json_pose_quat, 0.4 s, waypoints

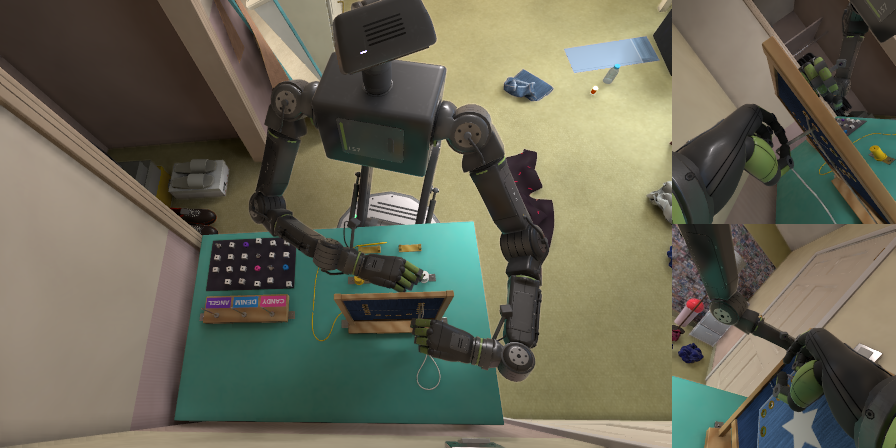R 376 182 253, 7 72 -70, -5 70 71, 6, tips 17 32 106, 18 62 108, 7 43 74, -10 40 66, -22 39 59. L 485 208 243, 0 -74 -68, 0 68 -74, 0, tips 18 -37 106, 20 -52 108, 7 -45 63, -10 -43 56, -22 -42 50. Base. Camera 642 204 1206, -35 -25 -91, -30 94 -14
{"right": {"position": [0.376, 0.182, 0.253], "rotation": [0.042, -0.010, 0.921, 0.388], "gripper": 0.006, "thumb": [0.017, 0.032, 0.106], "index": [0.018, 0.062, 0.108], "middle": [0.007, 0.043, 0.074], "ring": [-0.010, 0.040, 0.066], "little": [-0.022, 0.039, 0.059]}, "left": {"position": [0.485, 0.208, 0.243], "rotation": [0.001, 0.001, 0.916, -0.402], "gripper": 0.000, "thumb": [0.018, -0.037, 0.106], "index": [0.020, -0.052, 0.108], "middle": [0.007, -0.045, 0.063], "ring": [-0.010, -0.043, 0.056], "little": [-0.022, -0.042, 0.050]}, "base": [0.000, 0.000, 0.000]}

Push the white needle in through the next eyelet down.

{"right": {"rotation": [0.042, -0.009, 0.920, 0.389], "index": [0.017, 0.062, 0.108], "ring": [-0.010, 0.040, 0.065], "little": [-0.021, 0.039, 0.059]}, "left": {"position": [0.453, 0.204, 0.243], "rotation": [-0.008, 0.026, 0.916, -0.399], "thumb": [0.021, -0.045, 0.102], "index": [0.021, -0.042, 0.100], "little": [-0.022, -0.042, 0.051]}}
